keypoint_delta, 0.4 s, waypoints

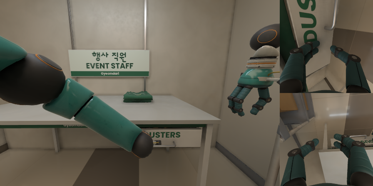R 385 113 324, 0 99 10, -100 0 1, 39, tips 0 -29 146, 12 28 147, -12 28 147. L 7 341 453, 0 59 80, 0 80 -59, 29, tips 0 19 146, 12 -25 148, -12 -29 150. Base. Head 0 9. Camera 1021, 0 15 99, 100 0 0

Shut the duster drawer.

R498500496508500500492500500t500496500i500504500m500504500 L499495464501508491501503499t500505500i500501499m500506498 B500500500 E499500
